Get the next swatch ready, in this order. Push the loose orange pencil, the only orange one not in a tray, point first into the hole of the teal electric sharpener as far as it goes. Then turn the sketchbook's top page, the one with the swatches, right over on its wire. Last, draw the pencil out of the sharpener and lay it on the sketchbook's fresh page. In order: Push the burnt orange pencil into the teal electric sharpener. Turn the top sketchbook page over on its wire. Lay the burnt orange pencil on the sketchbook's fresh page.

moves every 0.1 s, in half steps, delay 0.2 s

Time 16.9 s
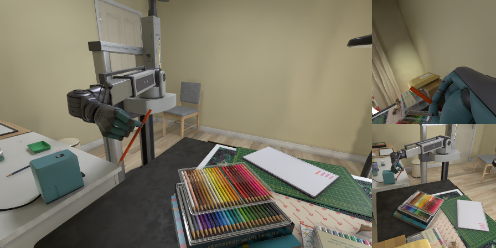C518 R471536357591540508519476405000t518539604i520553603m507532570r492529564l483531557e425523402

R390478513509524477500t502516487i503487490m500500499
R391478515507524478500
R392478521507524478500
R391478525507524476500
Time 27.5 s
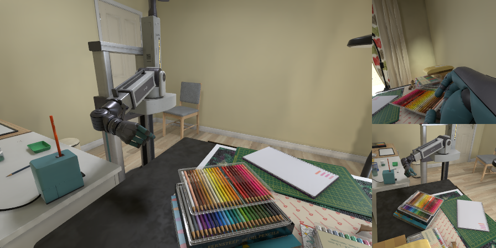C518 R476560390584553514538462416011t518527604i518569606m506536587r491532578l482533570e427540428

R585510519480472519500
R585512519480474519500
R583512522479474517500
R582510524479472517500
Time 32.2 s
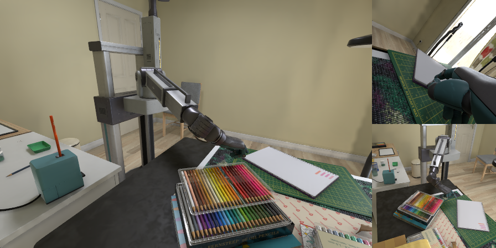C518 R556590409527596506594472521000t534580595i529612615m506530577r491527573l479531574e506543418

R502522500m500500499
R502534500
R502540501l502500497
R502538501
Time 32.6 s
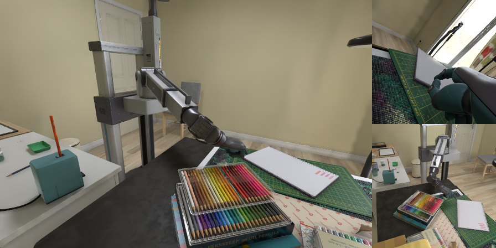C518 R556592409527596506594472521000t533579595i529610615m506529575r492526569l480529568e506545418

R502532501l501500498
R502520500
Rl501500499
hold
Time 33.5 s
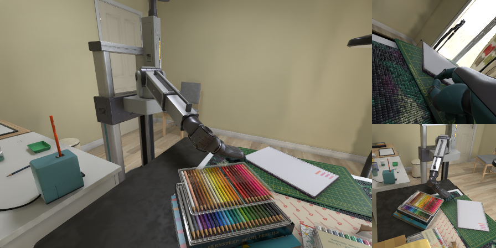C518 R556601410527596506594473521000t533578595i529610615m506529574r492526568l481528565e506552418

R502506500
R500506500i500499501
R500500500
hold
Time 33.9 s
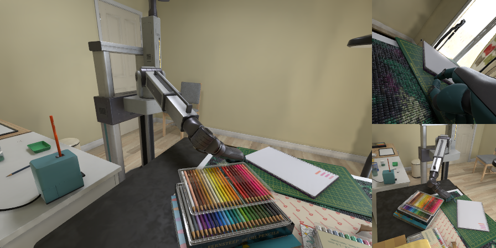C518 R556602410527596506594472521000t533578595i529611615m506529574r492526568l481528565e507553418

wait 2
Ri500499500
hold
R502500500
R507498503
R509496504
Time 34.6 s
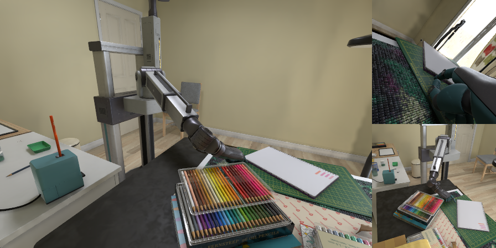C518 R556602410527596506594472521000t533578595i529611615m506529574r492526568l481528565e507553418

R512496506
R510498506
R509498504
R507498504
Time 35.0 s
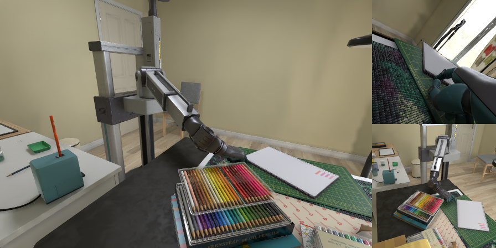C518 R558602411527596506594473521000t533578595i529610616m506529574r492526568l481528565e508553419

R507498503
R505500503
R505500503i500501500
R505498503
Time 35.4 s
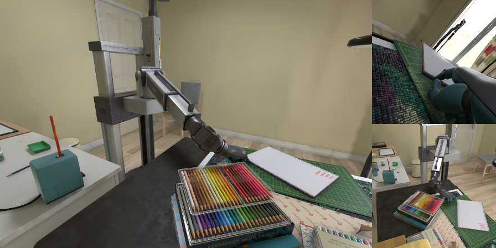C518 R559601411527596506594473521000t533578595i529609616m506529574r492526568l481528565e509552420

R505498503
R504498501i500502499
R504498501
R504496501
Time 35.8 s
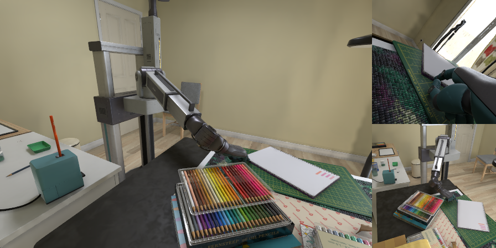C518 R560601412527596506594473521000t533578595i529609616m506529574r492526568l481528565e510552420

R504494501500500498500
R504492501501500496500
R504490501502500491500
R505488503502500489500i501502499
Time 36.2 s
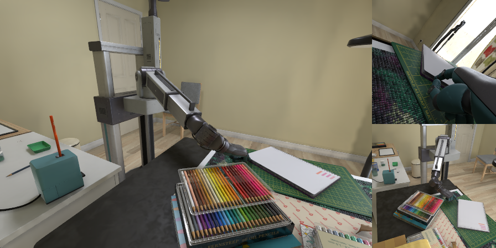C518 R561600412528596506594472521000t533578595i529610616m506529574r492526568l481528565e510551420

R505482503502500489500
R507476504504500489500
R512470506504500489500i500499500
R514466509
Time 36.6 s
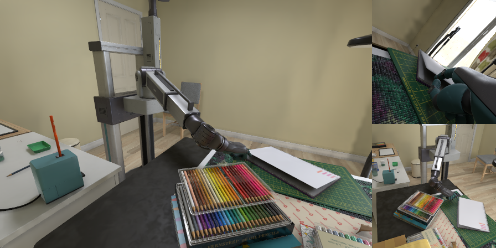C518 R562596413535594507591465521000t533578595i529611615m506529574r492526568l481528565e509551421

R514466509
R512472507
R507486503
R504496501
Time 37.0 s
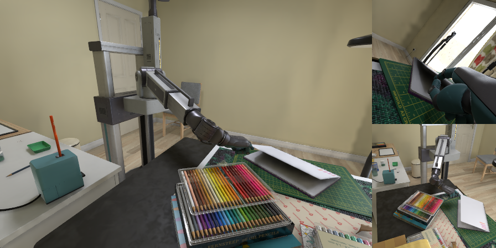C518 R564589415538592508590461520000t533578595i529610615m506529574r492526568l481528565e509547422

hold
hold
R510482506
R522462513499500504500
R536442524498500509500
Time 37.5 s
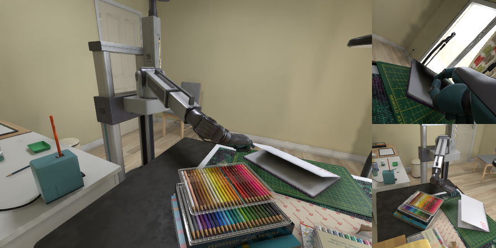C518 R565588415538592508590461520000t533578595i529610615m506529574r492526568l481528565e510546422

R546432530498500511500
R553426535496500511500
R558428538496500511500
R563436541496500511500
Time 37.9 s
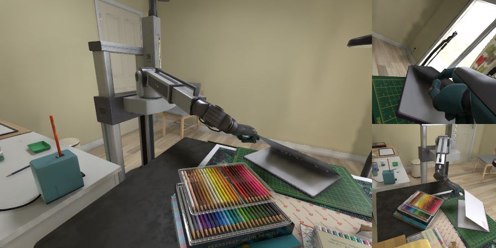C518 R572577420534594508592466521000t533578595i529610615m506529574r492526568l481528565e517534427

R569444541498500511500
R572452545498500509500
R575458548498500509500
R578468552497500507500
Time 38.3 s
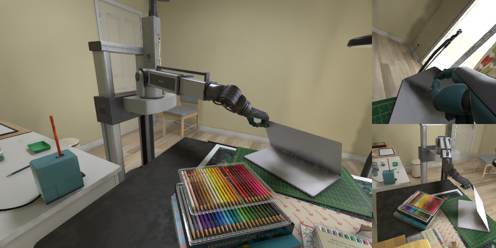C518 R584563428525597505594474521000t533578595i529610615m506529574r492526568l481528565e530520434

R579480549499502506500
R572492545499502504500
R560498537499500504500
R546502528
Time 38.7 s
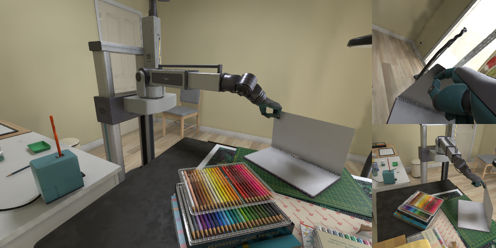C518 R600557438519598504596480521000t533578595i529610615m506529574r492526568l481528565e546512443

R533502519
R517502510500500500500
hold
hold
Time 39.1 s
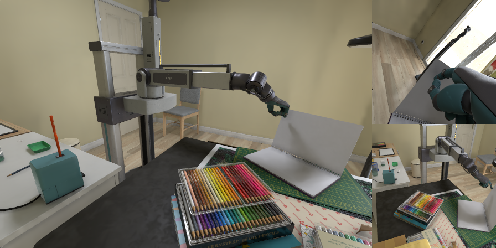C518 R611557445517598504596483521000t533578595i529610615m506529574r492526568l481528565e556511449

hold
hold
hold
hold
